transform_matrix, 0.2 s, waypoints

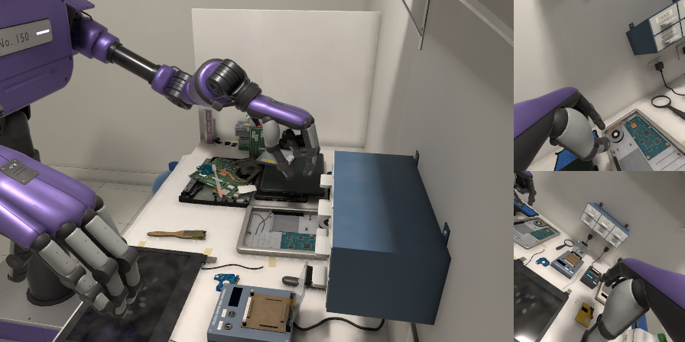R 657 -681 260, 0 0 -100, 100 0 0, 168, tips 26 -19 216, 37 182 218, 7 183 219, -22 184 213, -49 181 180. L 975 -64 170, 26 -14 -96, -97 0 -26, 9, tips 26 -57 218, 32 -106 219, 7 -77 130, -17 -70 116, -37 -69 104. Camera 1042 -1152 725, -15 88 -46, 99 17 0
right matrix: 0.001 1.000 -0.004 0.657 1.000 -0.001 0.001 -0.681 0.001 -0.004 -1.000 0.260; gripper: 0.168; thumb: 0.026 -0.019 0.216; index: 0.037 0.182 0.218; middle: 0.007 0.183 0.219; ring: -0.022 0.184 0.213; little: -0.049 0.181 0.180
left matrix: -0.039 -0.966 0.257 0.975 -0.990 0.003 -0.138 -0.064 0.133 -0.260 -0.956 0.170; gripper: 0.009; thumb: 0.026 -0.057 0.218; index: 0.032 -0.106 0.219; middle: 0.007 -0.077 0.130; ring: -0.017 -0.070 0.116; little: -0.037 -0.069 0.104

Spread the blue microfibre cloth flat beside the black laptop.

done
